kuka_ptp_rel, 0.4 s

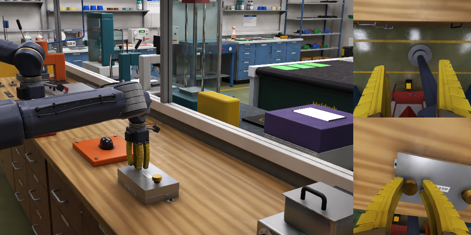R joints 95 33 -115 65 -101 86 -145, 729 -319 73, -1 0 -100, -51 -86 0, 43. L joints 110 6 -94 107 -102 100 -141, 438 -88 278, 0 0 -100, -48 -88 0, 110. Camera -610 -1056 682, 89 38 -26, 39 -92 1

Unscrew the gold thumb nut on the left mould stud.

R: PTP_REL {A1 -1.01, A2 0.32, A3 2.25, A4 -0.08, A5 -1.87, A6 1.03, A7 41.41}
R: GRIP(41.8)
L: PTP_REL {A1 -0.01, A2 -0.05, A3 -0.01, A4 -0.08, A5 0.01, A6 -0.01, A7 -0.07}
L: GRIP(110.2)
